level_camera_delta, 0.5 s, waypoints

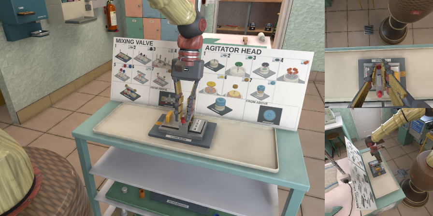R 64 392 669, -7 98 -20, -94 0 34, 15. Camera 494, 0 48 88, 100 1 0

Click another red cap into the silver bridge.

R501511500500500500486
